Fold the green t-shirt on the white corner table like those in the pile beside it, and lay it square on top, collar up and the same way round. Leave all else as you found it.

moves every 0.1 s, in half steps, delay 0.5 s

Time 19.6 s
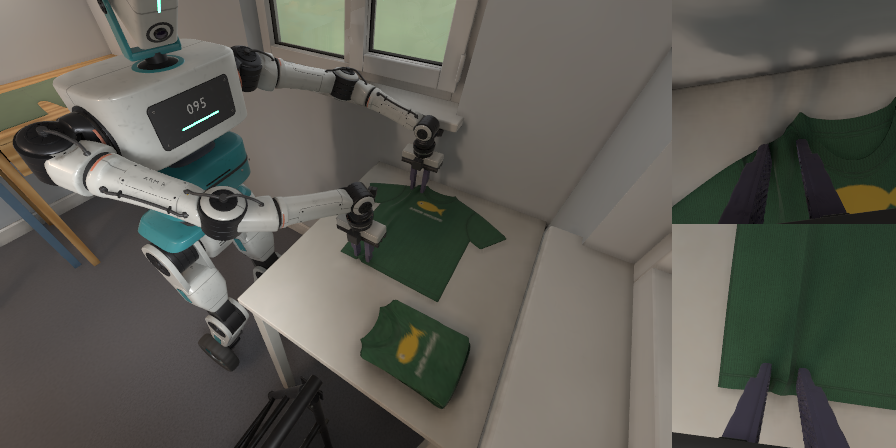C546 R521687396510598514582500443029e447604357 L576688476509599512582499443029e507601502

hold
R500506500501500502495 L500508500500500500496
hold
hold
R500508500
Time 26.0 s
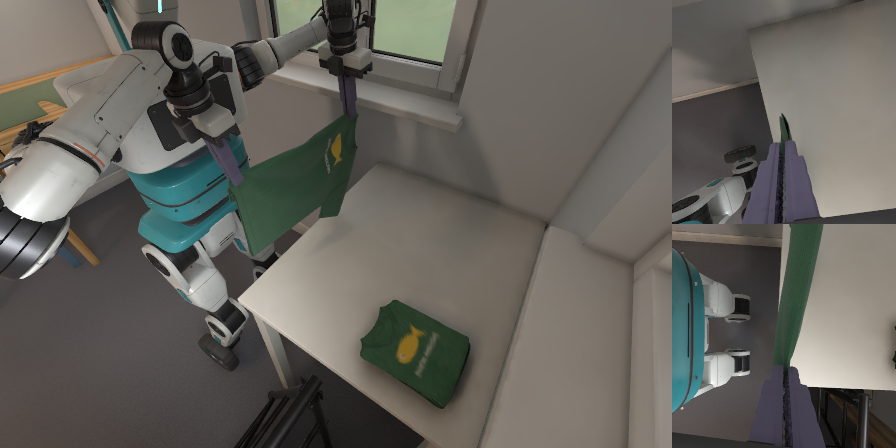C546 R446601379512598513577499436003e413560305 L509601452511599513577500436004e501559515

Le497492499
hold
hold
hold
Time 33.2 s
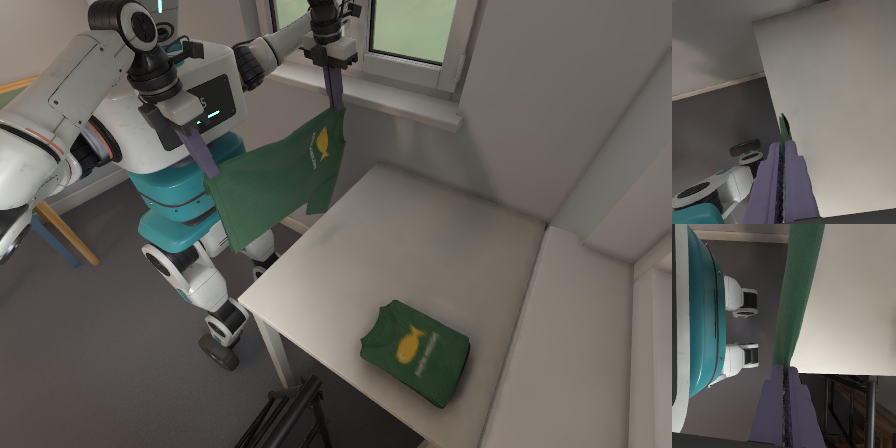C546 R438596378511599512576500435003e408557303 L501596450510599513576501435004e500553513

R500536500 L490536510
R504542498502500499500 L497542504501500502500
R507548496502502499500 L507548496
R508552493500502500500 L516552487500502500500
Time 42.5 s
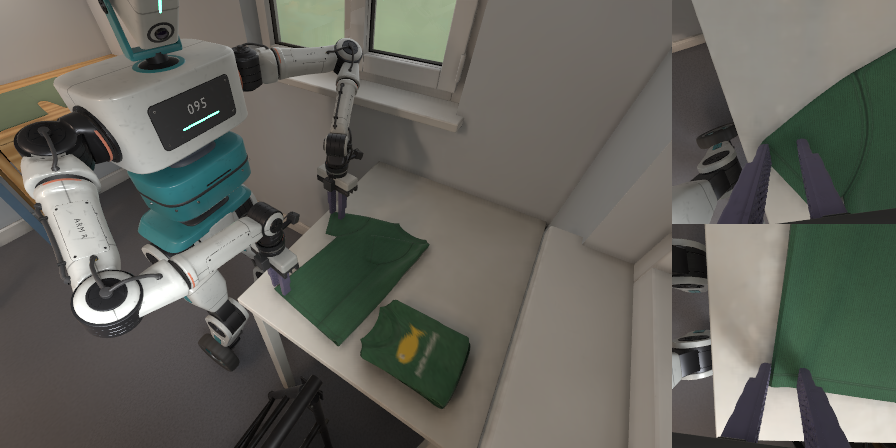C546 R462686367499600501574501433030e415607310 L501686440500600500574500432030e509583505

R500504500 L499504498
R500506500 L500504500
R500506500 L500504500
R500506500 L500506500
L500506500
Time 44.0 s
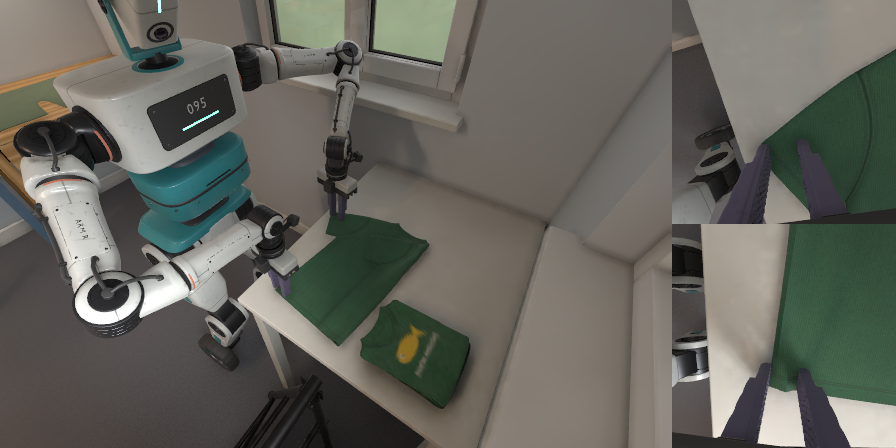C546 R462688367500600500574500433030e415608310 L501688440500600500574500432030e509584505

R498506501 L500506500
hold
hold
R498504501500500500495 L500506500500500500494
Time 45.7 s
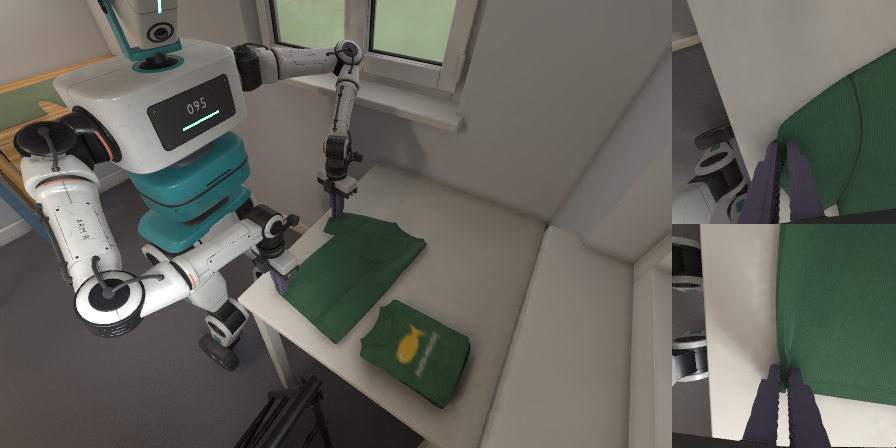C546 R463688367500600500574500433005e415608310 L501688440500600500573500432003e509584505

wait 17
R498508501
R498506501
hold
hold
hold
hold
hold
hold
hold
hold
hold
hold
hold
hold
hold
hold
hold
hold
L500508500
hold
L499506503
hold
hold
hold
hold
hold
hold
hold
hold
hold
hold
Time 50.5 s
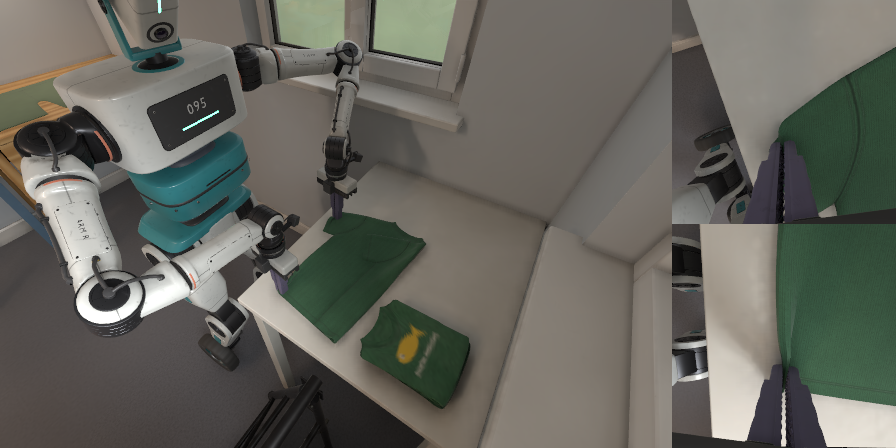C546 R462688367500600500574500433005e415608311 L501688440500600500573500432003e509584505

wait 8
R500500500500500500500 L500500500
hold
L502502499500500500495
hold
R500502500500500500508 L500502500500500500510
hold
hold
hold
hold
hold
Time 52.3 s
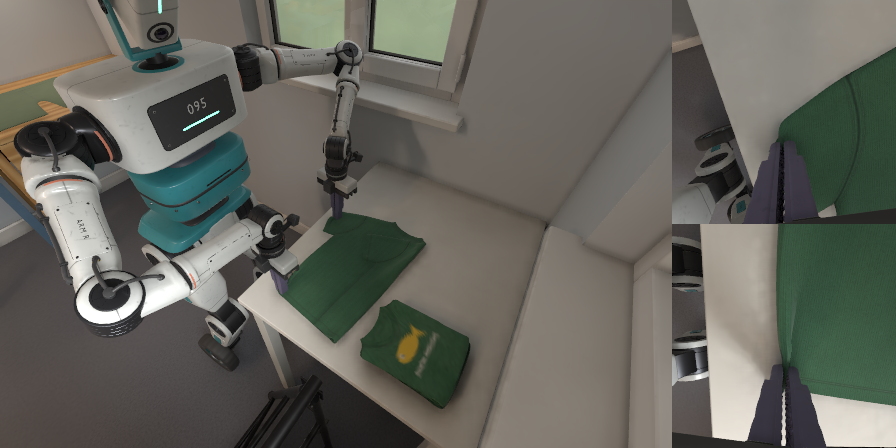C546 R462688367500600500574500433004e415608310 L501688440500600500573500432002e509584505

R502502499500500500494 L500502500500500500494
R502502499500500500494 L500502500500500500494
R500502500500500500494 L500502500500500500494
hold
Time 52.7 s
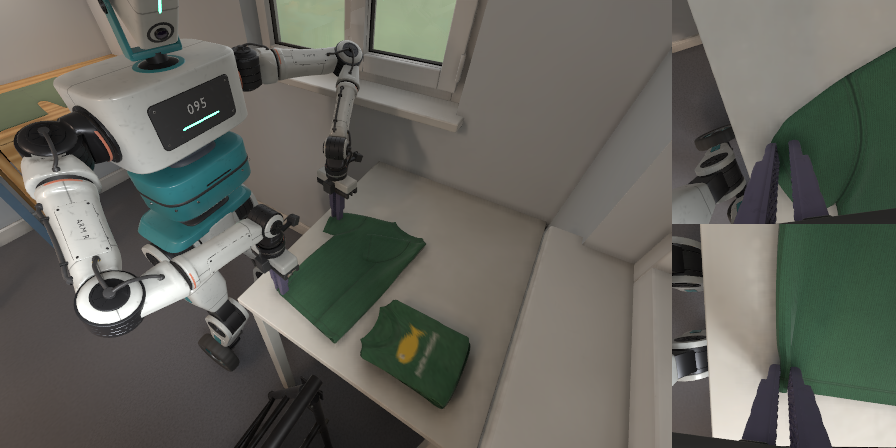C546 R462688367500600500574500433012e415608310 L501688440500600500573500432013e509584505

R500502500 L500502500500500500495
hold
hold
hold
hold
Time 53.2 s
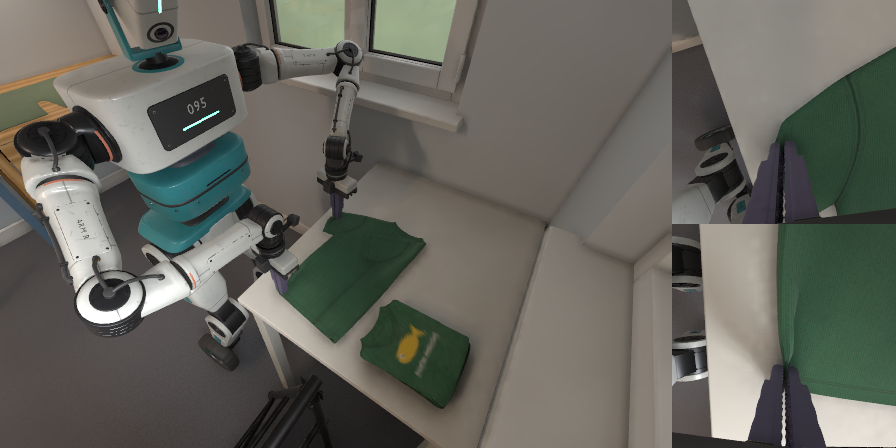C546 R463688367500600500574500433004e416608311 L501688440500600500573500432004e509584505

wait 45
R498498501504502503500 L501494502
R498496501505502504500 L501484502501500502500
R500494500506502506500 L504474498502500504500
R502490499506500506500 L506470494
R503486496506500506500 L510466492501500502500
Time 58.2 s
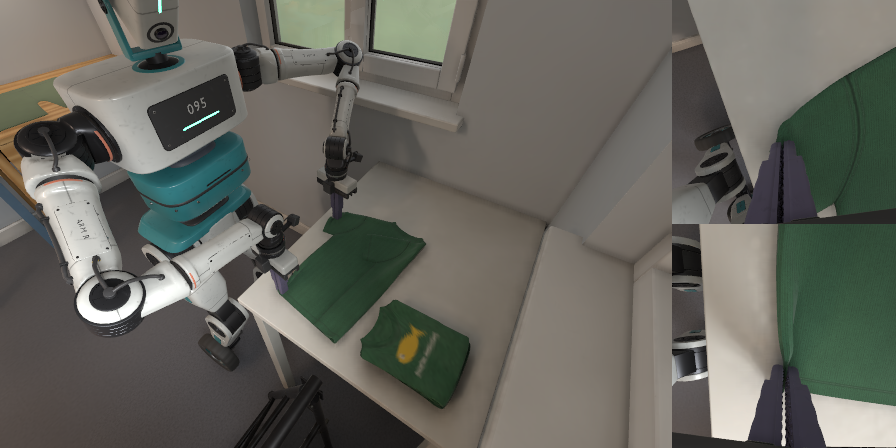C546 R463688367500600500574500433004e416608311 L501688440500600500573500432002e509584505

R503486496506500506500 L509466491501500502500
L508478493
L504494498501500502500
hold
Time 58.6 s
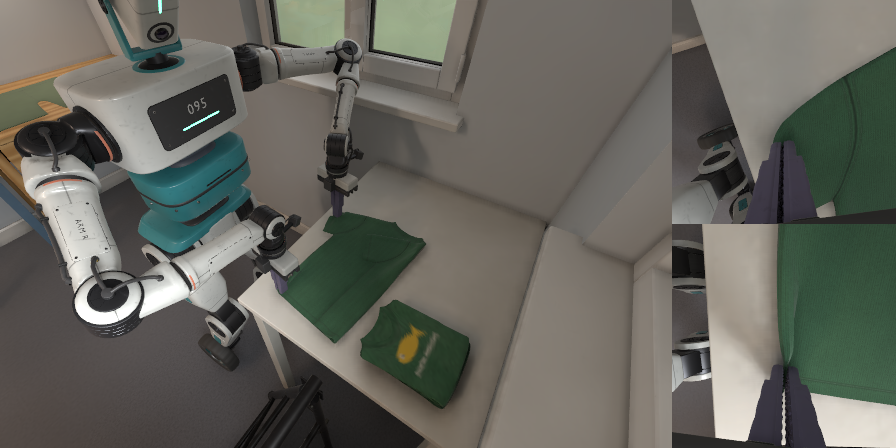C546 R462687367496600503573505432004e415607310 L501684440499600501573501432002e508582506

hold
hold
R504490498504500503500 L509480491502500499500
R509480495506498506500 L519460481
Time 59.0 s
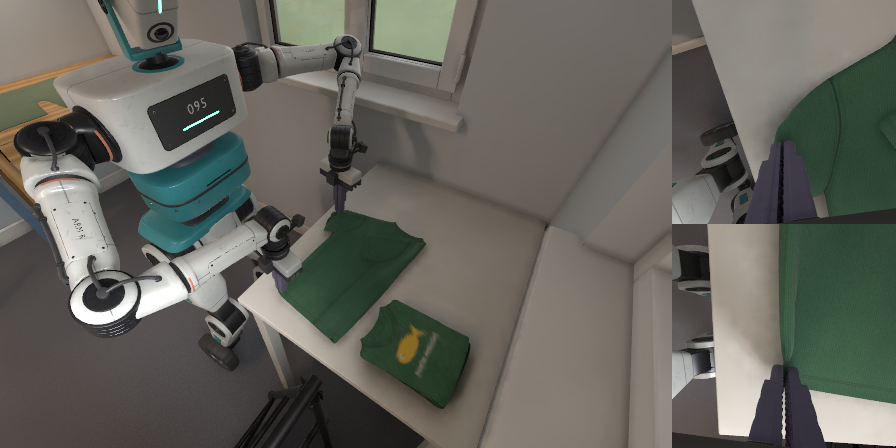C546 R463685367493600506573509432004e415606310 L503678438498600501573502432002e509580506

R510480492507498508500 L526456472503500501500
R510484492509500509500e503498501 L532462471504500503500e513478470
R510488490510500510500e504494500 L537466468502500504500e513478466
R509490488508500511500 L542470464502500504500
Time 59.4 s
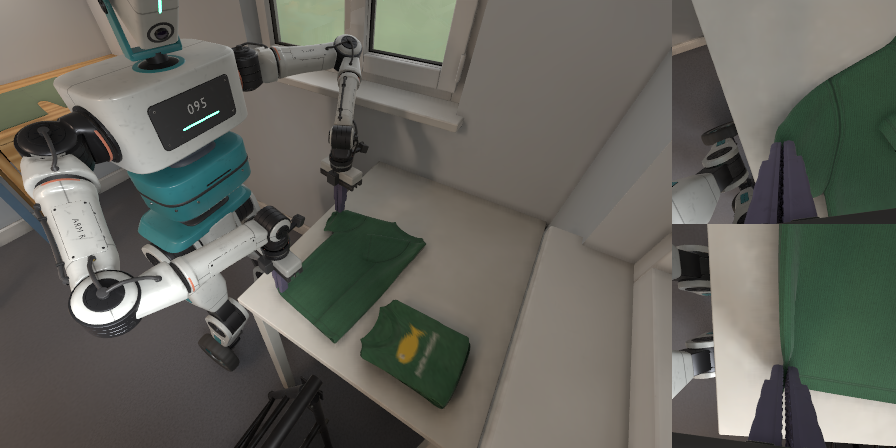C546 R463683367492599508573511432004e415606310 L504675437498600502574503432002e509579505

R512490489508500510500 L546476459504500503500
R515490490509500509500 L548480455
R516494487509500509500 L550488454501500502500
R514496488508500510500 L552494453501500502500
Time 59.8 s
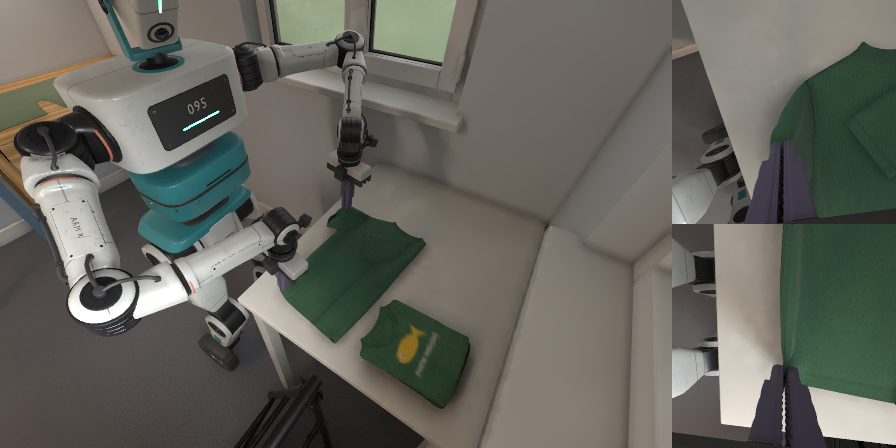C546 R465680364485598515572521434004e416604309 L512667430496600504574506432002e511575499

R514500488508500510500 L551502456504500503500
R514502488508500510500 L548510455
R512504489510500510500 L546516459501500502500e506512440
R512504489509500509500 L543520463501500502500e503510439
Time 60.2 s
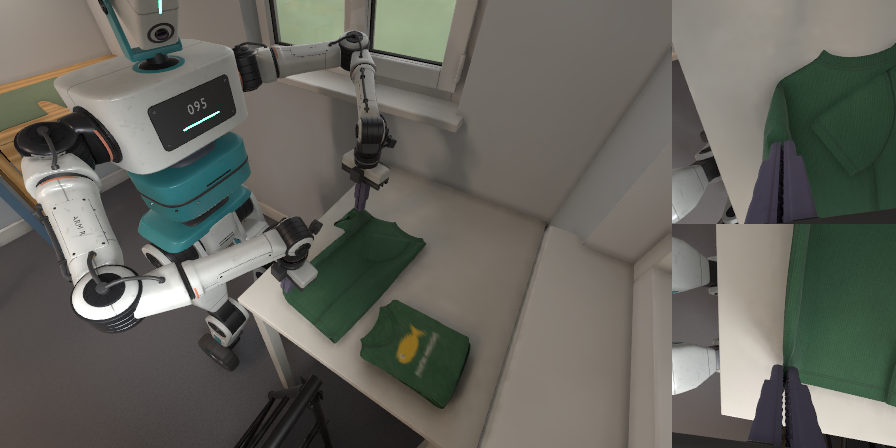C546 R468678362478595521570531436004e418604311 L523663420493600506573509433002e514574488

R510508490508500510500 L541526466503500501500
R509510491508500510500 L536530469
R509510495507500508500 L527532474501500502500
R506510494507500508500 L523532480
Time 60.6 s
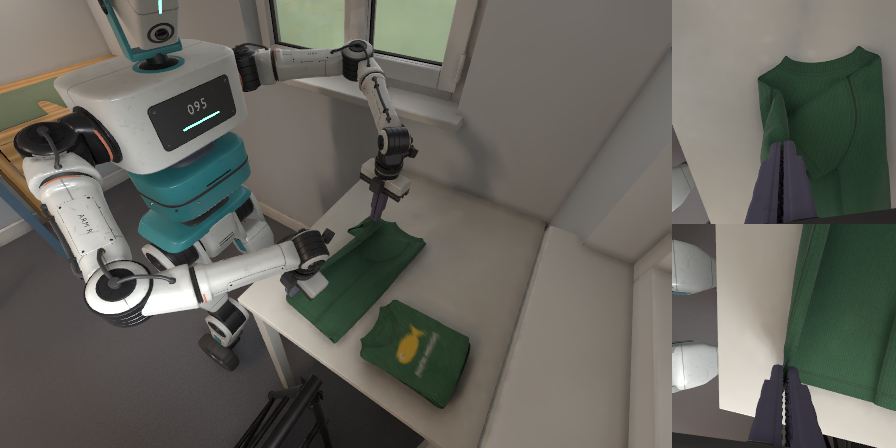C546 R471678359470591528567541438004e422604314 L533665410491599508573512433002e516576475

R504510495507500508500 L519532485502500499500
R505510497506500506500 L516532487502500499500
R504508498505500504500 L510530490501500502500
R502508499505500504500 L506526494501500502500
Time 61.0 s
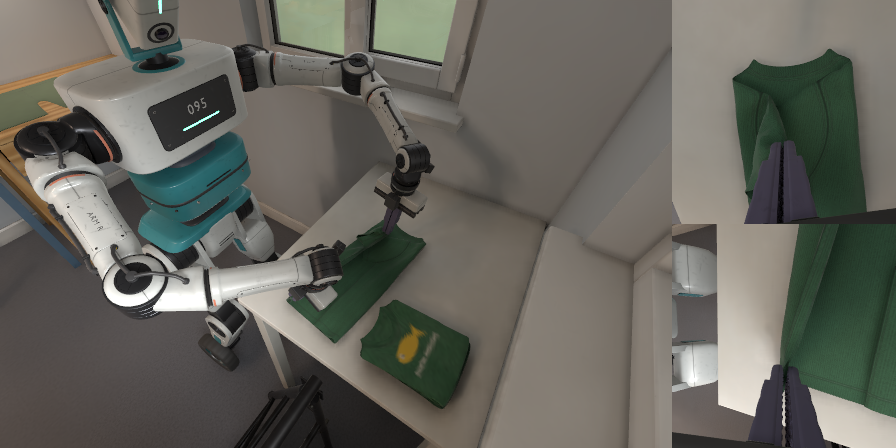C546 R473680358465588533565548441004e426606318 L539671404489599510573515433002e515581462

R499506498503500505500 L504524498
R500506500503500505500 L504520498
hold
L500502500
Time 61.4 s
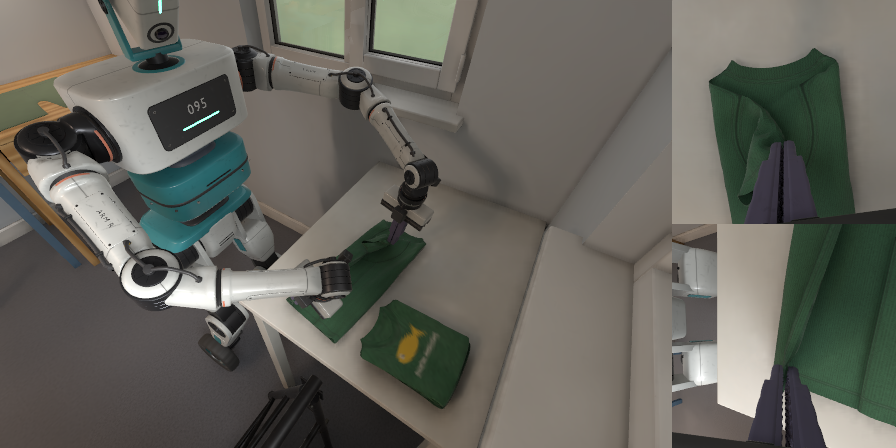C546 R474682357460584537562554443004e429607322 L543678401488599511573516433002e513587454

hold
L498500501501500502500
L500500500
hold
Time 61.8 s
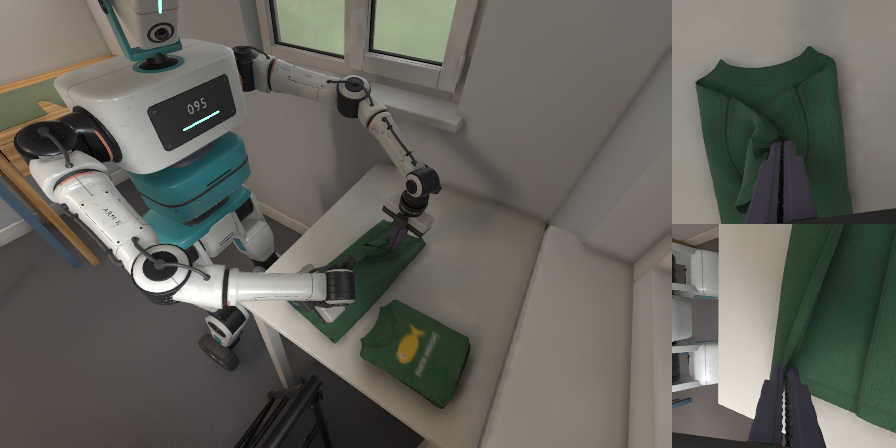C546 R474683357458582539560558445004e431608324 L543682401488599511573517433002e512590452

hold
hold
hold
hold
R506500494
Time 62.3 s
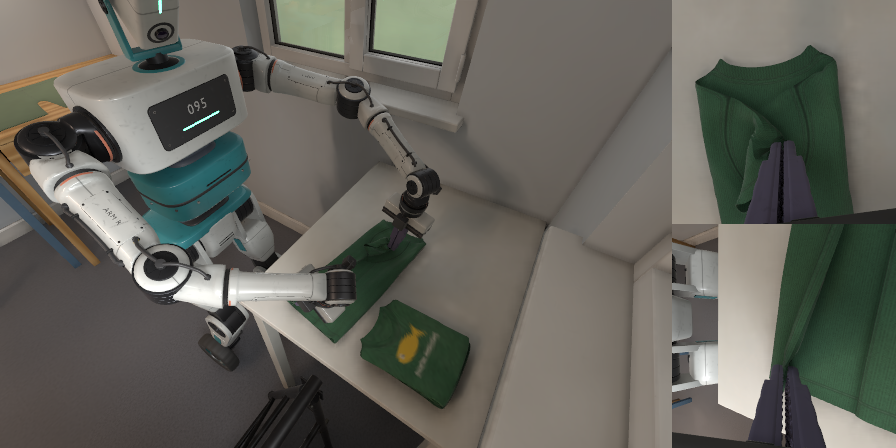C546 R474683357458582539560557444004e430608324 L543682401487599512573517433002e512590452

R510502490502500499511 L500500500500500500514
R510502490 L502500499
R509502491500500500516 L504500498500500500519
R509500491 L506500494499500498500
R510498492 L509498491498500496500
R512496489 L512494489497500495500
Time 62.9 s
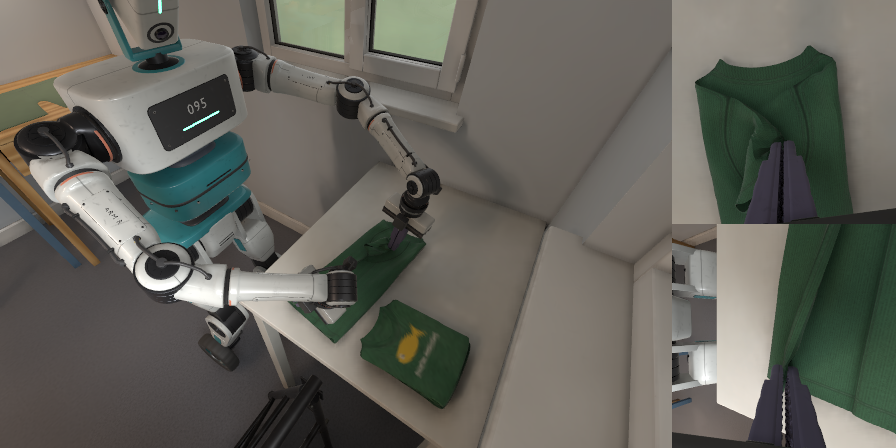C546 R475684356458582539560557445004e431608325 L543682401487599512573517433002e512590452

R516492487 L512488489494500494500
R517486486 L512484489494500494500
R516480484500500500505 L512478489494500494505
R518472483 L509470491493500492500
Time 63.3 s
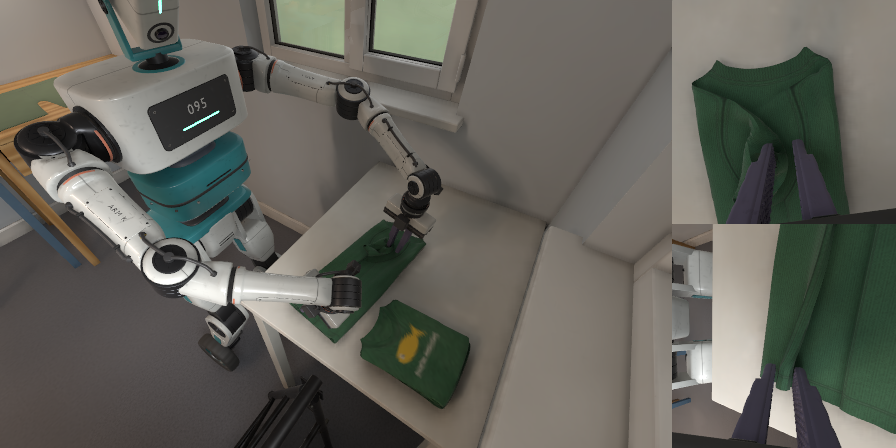C546 R478683353458582540560558445020e434607328 L545682399489599511573515433021e512590451

R518468483498500501506 L504466495493502492510e510470526
R512472484493508499500 L501472502495506496500e507472521
R507482483488516500505 L498482508497512499510
R503486480487520500500 L494486510498516501500
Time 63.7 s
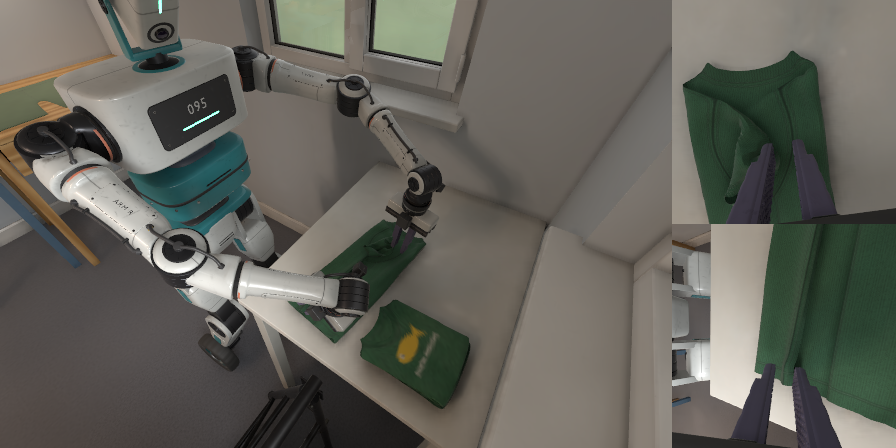C546 R481680350458582540560558445025e437605332 L548678397494600506574509433021e513588452

R504486482485522501506 L495486512498518501506
R504484482484522500500 L496486514499518498500
R503484480484522500500 L495486512499520498500
R502484478484524500500 L495486512497520499500
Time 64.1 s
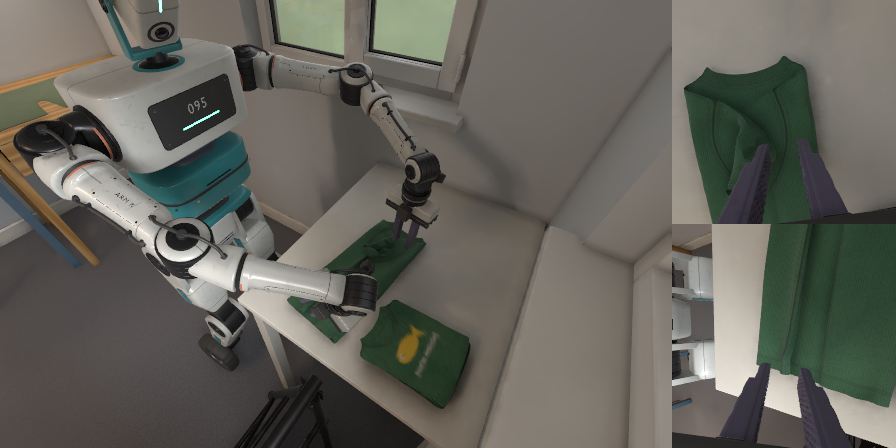C546 R483675346460583538557555439036e438601330 L548672398497600503570504429036e514583458

R503486480484524500500 L495488512497518499500
R503490489491516500500 L498492508500510500500
hold
R500500500500500500500
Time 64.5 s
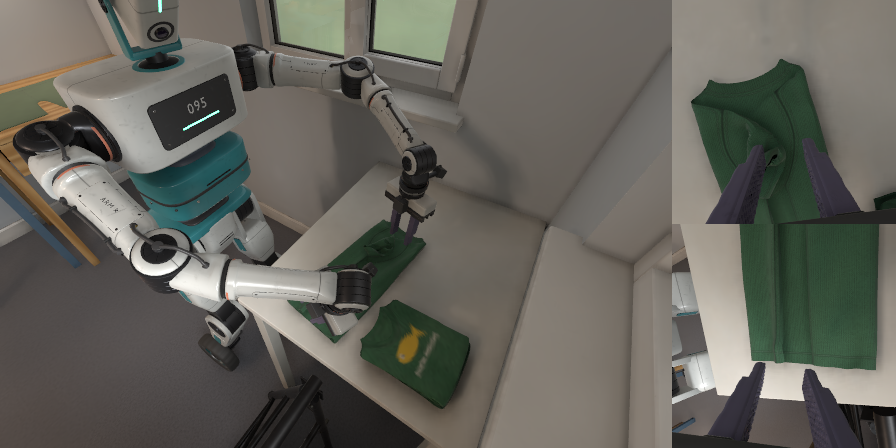C546 R484671342467588533543545422042e433598323 L546669400499600502558503418042e515580463

hold
hold
R500500496498506501500 L492502507500502500492
R500498491494514501500 L485502510497504499485
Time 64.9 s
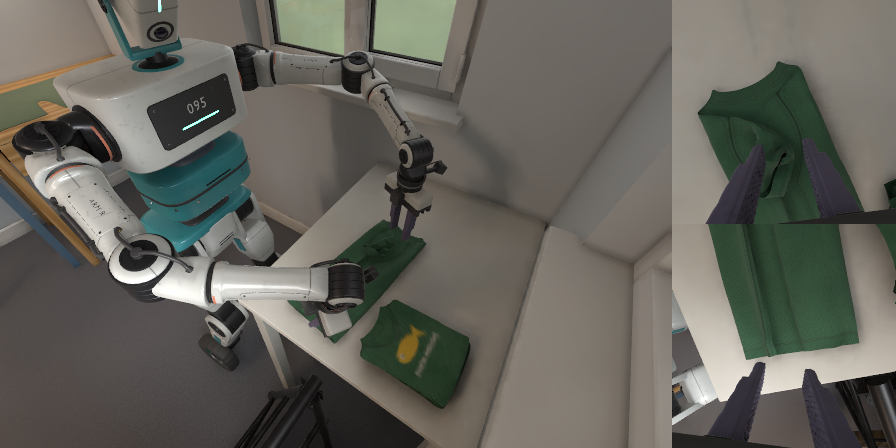C546 R485669340470590531535541416042e431597319 L546667402499600502552502415042e516579466

R499494489492518502500 L483500511
R500494487492518502500 L483502511497502499478
R500494487492520502500 L482504512497504499500
R500494487489524501500 L479504516496504497491
